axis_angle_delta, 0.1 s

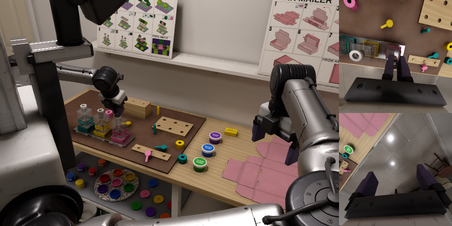R 561 -187 326, 0 0 -100, 0 -100 0, 94. L 382 441 167, 29 20 -94, 57 -82 0, 12. Base. Camera 70 -513 728, 44 74 -51, 87 -50 1

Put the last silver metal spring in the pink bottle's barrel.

right position: 0.0 0.0 0.0
left position: -0.1 -0.1 1.2; rotation: -0.83 0.47 0.29 0.1; gripper: 0.9
base: 0.0 0.0 0.0
